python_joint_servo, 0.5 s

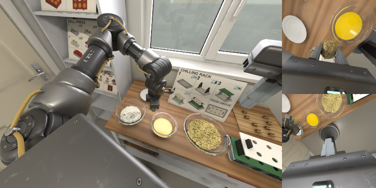R joints 161 10 -122 112 -44 58 -163, 377 -83 470, 0 0 -100, 0 -100 0, 0. L joints 110 24 -114 127 -70 -4 -49, 453 180 171, 17 3 -99, -85 -50 -16, 43. Torso joints 725. Base. Head 34 46. Camera 117 46 643, 58 39 -72, 57 -83 0
right.servo_j([2.810, 0.180, -2.130, 1.961, -0.761, 1.016, -2.844])
right.gripper.move(0.000)
left.servo_j([1.927, 0.414, -1.997, 2.223, -1.220, -0.065, -0.854])
left.gripper.move(0.043)
torso.move(0.725)
base.move(0.000, 0.000, 0.000)
head.move(0.601, 0.798)

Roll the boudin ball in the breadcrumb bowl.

right.servo_j([2.810, 0.180, -2.130, 1.962, -0.761, 1.015, -2.843])
left.servo_j([1.946, 0.465, -2.002, 2.238, -1.216, -0.058, -0.782])
head.move(0.599, 0.796)
